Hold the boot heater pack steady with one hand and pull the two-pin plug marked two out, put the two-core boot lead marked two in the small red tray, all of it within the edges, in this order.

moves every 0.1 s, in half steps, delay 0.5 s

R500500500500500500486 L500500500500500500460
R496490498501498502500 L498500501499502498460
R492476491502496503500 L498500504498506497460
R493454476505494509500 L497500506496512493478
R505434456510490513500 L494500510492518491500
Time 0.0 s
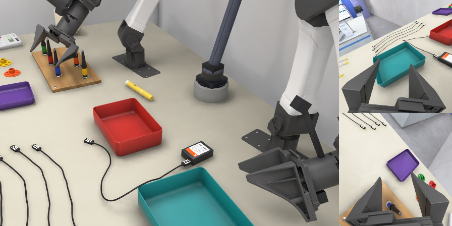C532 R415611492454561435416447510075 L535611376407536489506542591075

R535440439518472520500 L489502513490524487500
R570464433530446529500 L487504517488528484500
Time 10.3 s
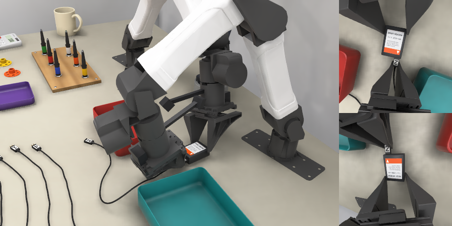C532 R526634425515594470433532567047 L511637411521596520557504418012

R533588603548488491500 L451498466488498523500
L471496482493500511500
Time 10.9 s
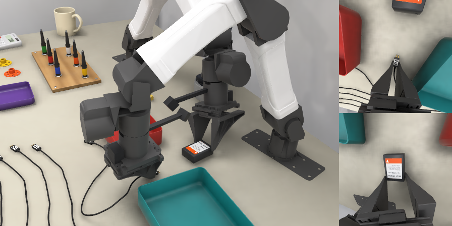C532 R529634427516595472431531565047 L493638401496600507556508417012

R479506487499508503500 L499478494
R479502484497506502500 L498482497
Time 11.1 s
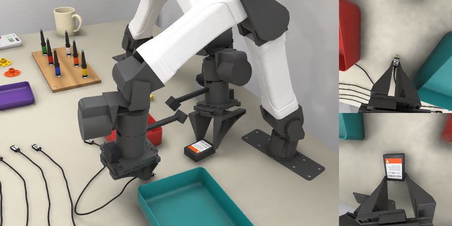C532 R530634427518594472431532565047 L492638400493600505556508417012

hold
R492504491
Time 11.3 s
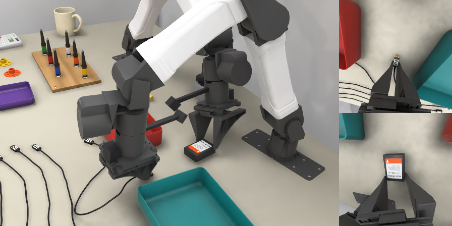C532 R530634427518594472431532565047 L491637400493600505555508417012

R496504493
R496504493498502501513
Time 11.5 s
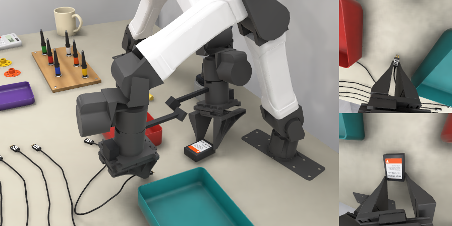C532 R529634426517594471431532565047 L491636400493600505556508417012

hold
hold
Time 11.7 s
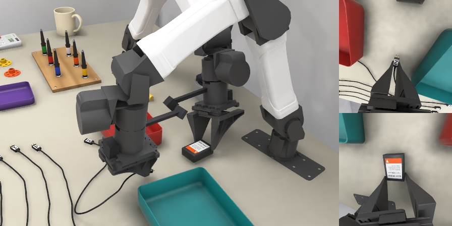C532 R527634425516594471432532566047 L491635400493600505555508417012

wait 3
R496500493
R496486498
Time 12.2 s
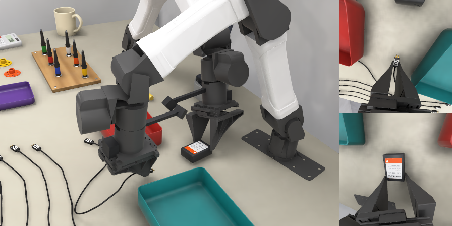C532 R527634425516594470432532566047 L491635400493600505556508417012

R496468500
R492438507
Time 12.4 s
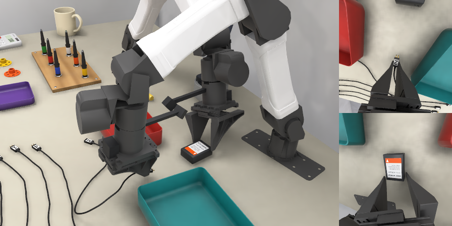C532 R527634425516594470432532566059 L491635400493600505556508417012

R490412515499504498500
R483400530502512495500
R468408548507522492500
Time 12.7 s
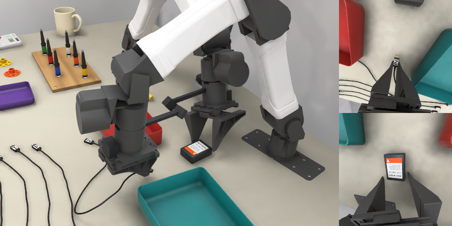C532 R527634425516594470432532566060 L491635400493600505556508417012

R435432555514536485500
R396456547521548477500
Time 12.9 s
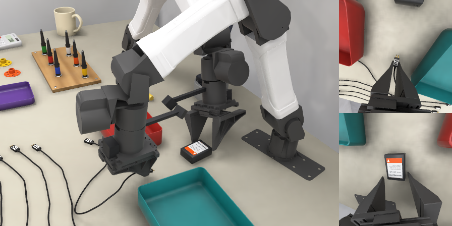C532 R527632426516594471432532566060 L491635400493600505556508417012

R358476525527560471500
R340488505528566468500
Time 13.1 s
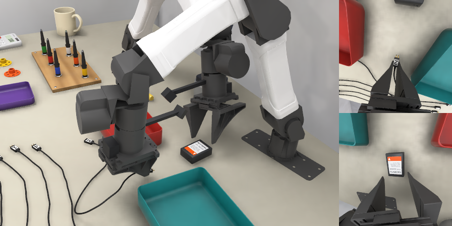C532 R527626427515594471433531567060 L491635400493600505556508417012

R337490491527566466500
R336486482524566466500
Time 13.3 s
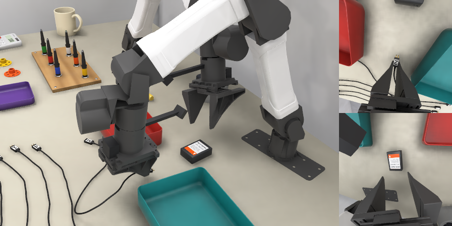C532 R524618430516595471437532571060 L491635400493600505556508417012

R343488478522564467500
R354498481522560467500
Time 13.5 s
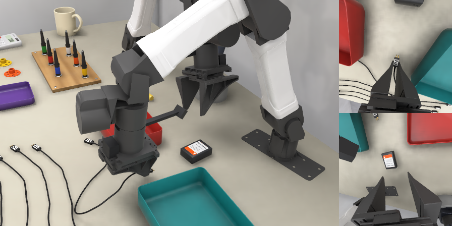C532 R517614434518595475448531580060 L491635400493600505556508417012

R376510487520552470500
R396524490517546474500
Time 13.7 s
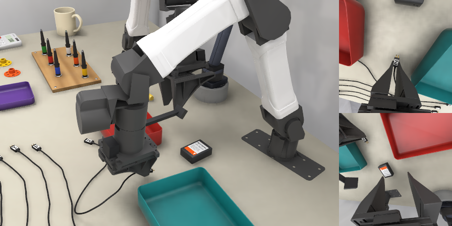C532 R503614435522595479468527591060 L491635400493600505556508417012

R413536492514540476500
R428546490511536478500
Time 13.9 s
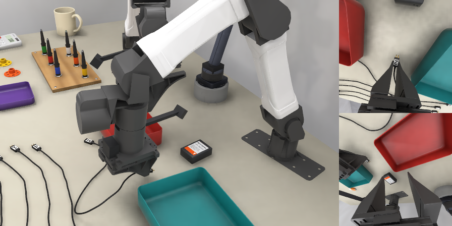C532 R489612433528594481489523597060 L491635400493600505556508417012

R448544493510530481500
R465536495507522487500
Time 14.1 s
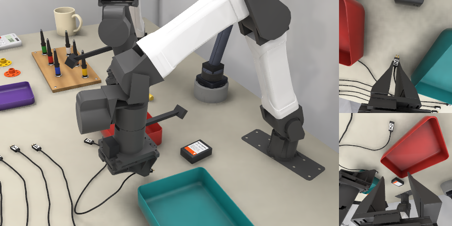C532 R476611431533592481508517598060 L491635400493600505556508417012

R479522496503514494500
R488510495
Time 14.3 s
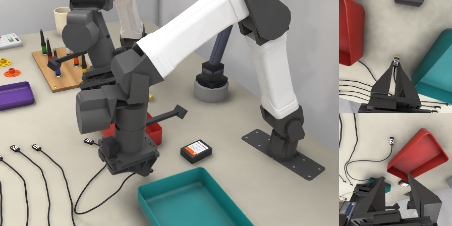C532 R466613430538591481523511597060 L491635400493600505556508417012

R496506498501504497500
hold
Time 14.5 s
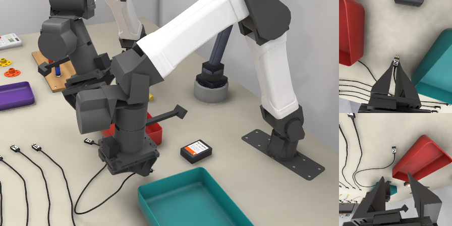C532 R460617429542589479534506594060 L491635400493600505556508417012

R500508500501500497492
R500518500502500496500
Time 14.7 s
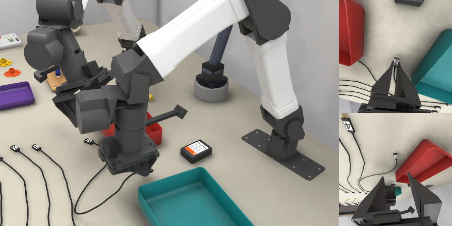C532 R456620429544587479541501591060 L491635400493600505556508417012

R504532502505500493500
R507544505508500491492
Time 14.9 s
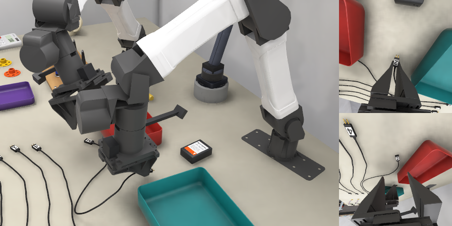C532 R455621428544587478544501590060 L491635400493600505556508417012

R510550506510500490500
R509548504507500492492
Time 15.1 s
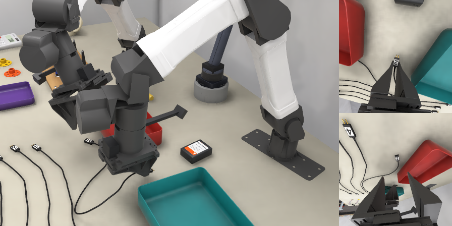C532 R455621428544587478544501590060 L491635400493600505556508417012

R506544503503500494500
R503540505502500496492
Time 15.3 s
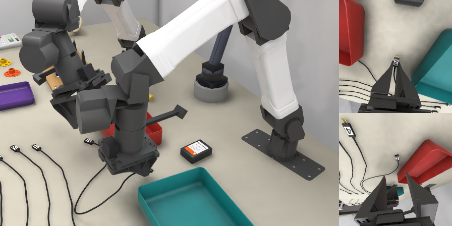C532 R455621428545587478544501590052 L491635400493600505556508417012

R503540505
R501540506
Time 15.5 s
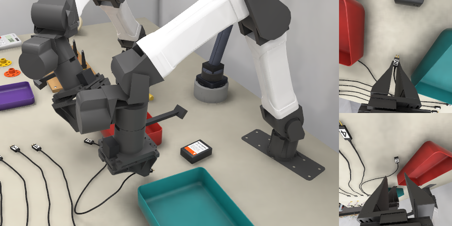C532 R456625429547586480544498590044 L491635400493600505556508417012

R499536507
R498526505
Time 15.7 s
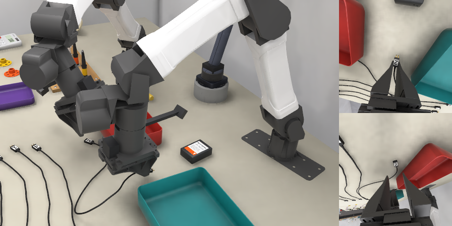C532 R457629429549585482543494590036 L491635400493600505556508417012

R502516503
hold
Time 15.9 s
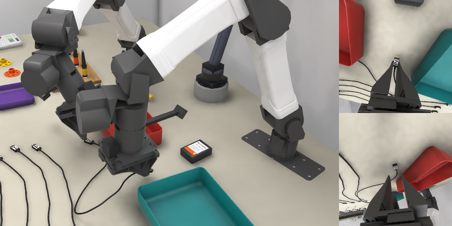C532 R458632429550585482543493590028 L491635400493600505556508417012

hold
R498516505502500499492
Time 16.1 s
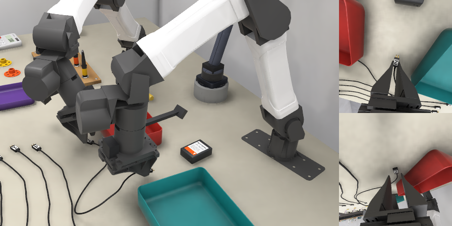C532 R458634429550585482543493590028 L491635400493600505556508417012

R498518508
R501518511503500498492
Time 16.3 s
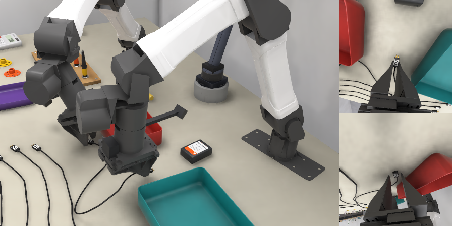C532 R458636430550585482543493590028 L491635400493600505556508417012

hold
R501516511505500497495
hold
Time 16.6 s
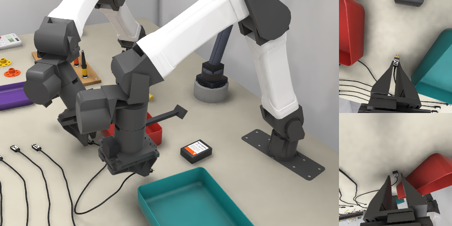C532 R458636430550585482543493590028 L491635400493600505556508417012

R501516511506500499496
hold
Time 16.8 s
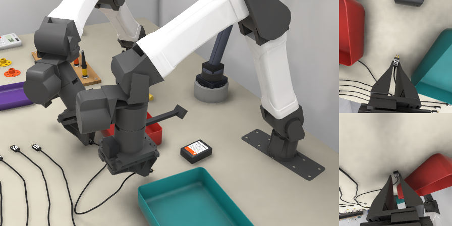C532 R457636429550585481543495590020 L491635400493600505556508417012

hold
hold
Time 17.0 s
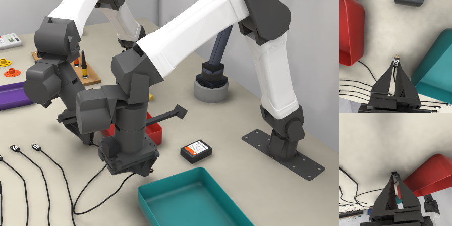C532 R457636429550585481543495590012 L491635400493600505556508417012

hold
R500500512 L502480499
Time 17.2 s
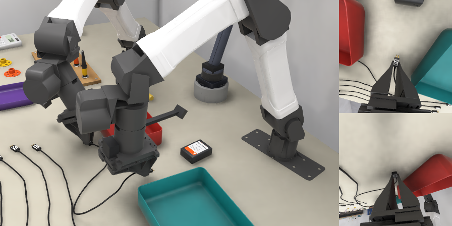C532 R457636429550584481543495590011 L491635400493600505556508417012

R501482513 L505464502
R503452514 L510440506
R502422512502504499500 L513424518501498502500
R504396519499520498500 L513414539504496500500
R515380526497538495500 L509412561512494498500
R523370537496558493500 L504412588519492496500
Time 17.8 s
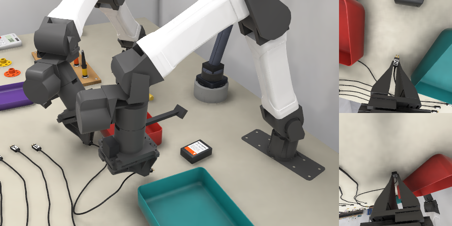C532 R457636430550584481543495590011 L491634400493600505555508417012

R533372555499572489500 L497414609523490496500
R538386571501586486500 L496420624526490497500
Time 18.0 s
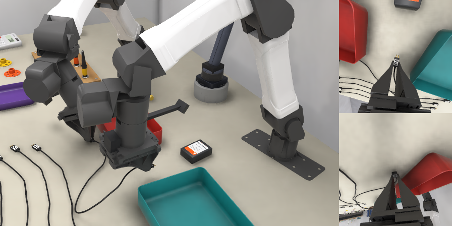C532 R458634431551585484543492590011 L492630401493600505555508417012

R544406583502598483500 L497426628528490496500
R549432592501606481500 L499436620525490495500
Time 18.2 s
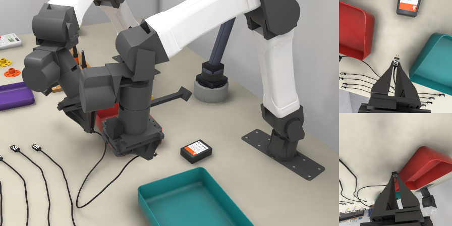C532 R458627433551584482546491588011 L493623403493600505556509418012

R551454595499612482500 L501446607521490497500
R549472599499616482500 L502456598520492498500
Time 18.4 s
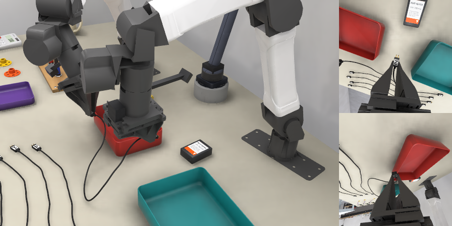C532 R460615435548583473559492580011 L494616410494599510558512419012

R546484598499616482500 L503460590520492498500
R542490595500610484500 L503464583517494497500
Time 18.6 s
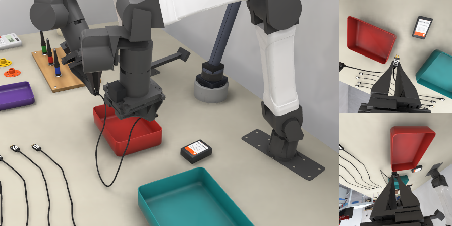C532 R463604440543581462576489564011 L493609420495598518561517422012

R538492591500602484500 L504466576515494498500
R533490578499588487500 L503470567512494498500
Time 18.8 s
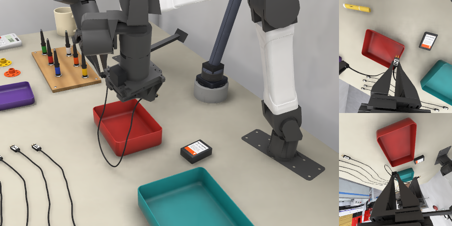C532 R467597448534580450591484537011 L493604431496597525563522426012

R526492566499572489500 L504476555512494498500
R519496549499554494500 L503480542509496500500
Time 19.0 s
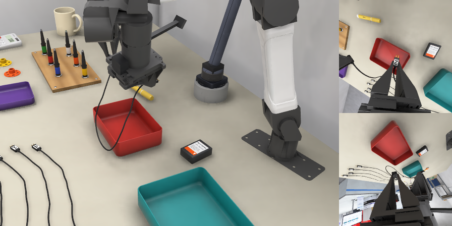C532 R472594457519578441598479504011 L493600439496595531565526429012

R512500537500538496500 L501484530507498501500
R506502522501522497500 L501488518
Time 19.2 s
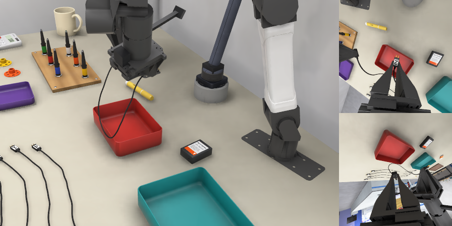C532 R476593465503578437593474472011 L493598446496593536567529432012

hold
hold
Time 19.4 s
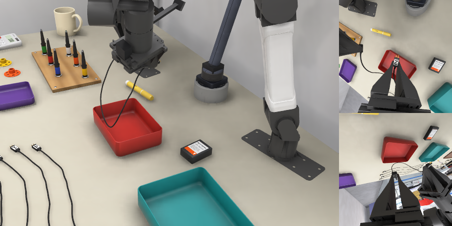C532 R479592472489578439580470448011 L493595452496592539569531434012

hold
hold
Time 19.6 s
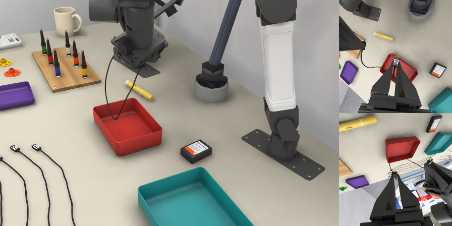C532 R481591476480578441568468434011 L494594456497591542570532436012

hold
hold
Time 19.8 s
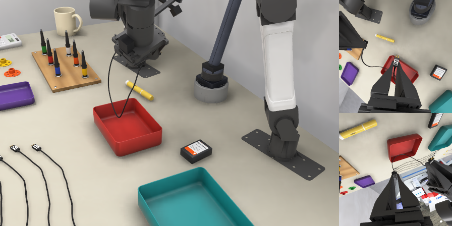C532 R481591479476578443562467429011 L494593458497590543570532437012

hold
hold
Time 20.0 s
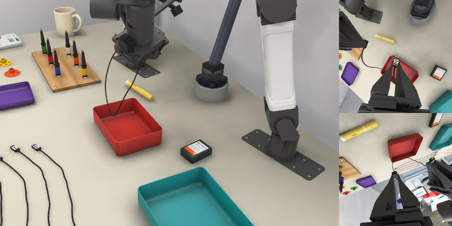C532 R481591479476579443561467428011 L494593458497590543570532437012

hold
hold
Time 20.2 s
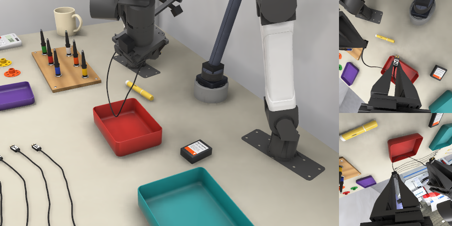C532 R481591479476579443561467428011 L494593458497590543570532437012

R500514504501500497500 L497508506503498498500
R499530507502498492500 L493522508506498494500
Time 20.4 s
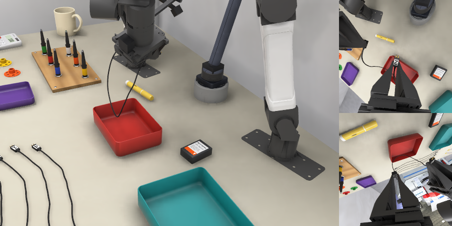C532 R481591479476579443561467428011 L494593458497590543570532437012

R500554512504496486500 L489548513508498486500
R497570515504498482500 L486570515509496479500
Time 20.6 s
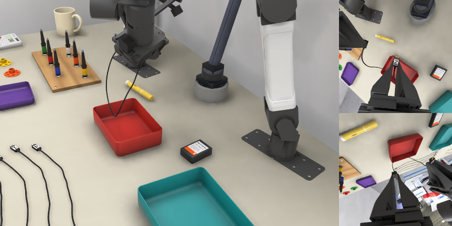C532 R481591479476579443561467428011 L494593458497590543570532437012

R497580515503498477500 L482586513509494472500
R499582514503498477500 L479588507509490472500
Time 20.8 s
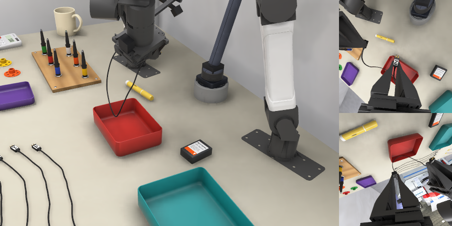C532 R481591479476579443561467428011 L494593458497590543570532437012

R498578513503498477500 L472584500509486472500
R498570513502498478500 L466578492506484474500
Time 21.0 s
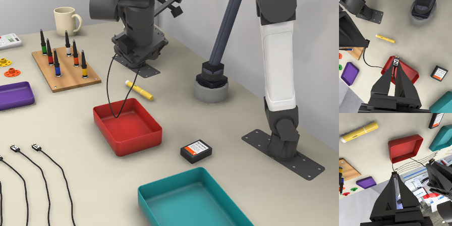C532 R482593479477579443561466428011 L493594458497590544571533438012

R494558510501500481500 L458570487503482477500
R495546507499502487500 L450562480497480483500
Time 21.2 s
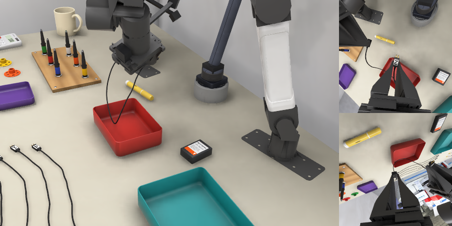C532 R481599481482581444560464428011 L492600459501589546573531439012

R496534505499502489500 L446552478491478492500
R498522504496502493500 L450548476485478497500
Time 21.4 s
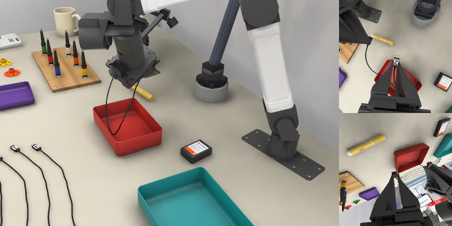C532 R481606482488583445558461428011 L490607460508587548577526441012

R499514503494502494500 L461550480480482505500
R501508502 L475554484475486509500
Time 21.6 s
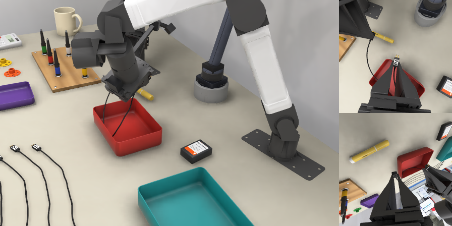C532 R481612483493584446555458428011 L488614460512585551581521445012

R500506500 L488558486473488513500
R498504501499500498500 L499550494473492517500
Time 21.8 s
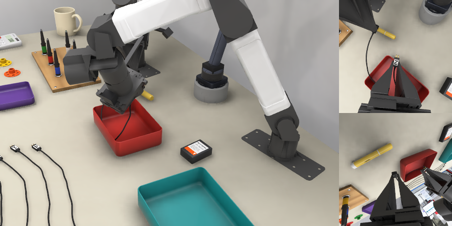C532 R480617484497584446553456428011 L484619458515585551585516450012

L503536501474496519500
L501524502479498519500
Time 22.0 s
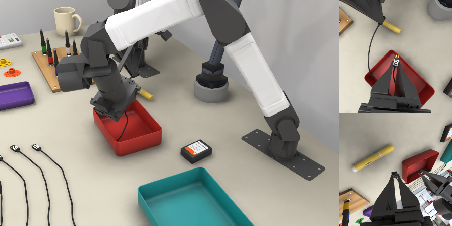C532 R480619484499584446551454427011 L479623456513586549588513455012

L500514500486498512500
hold
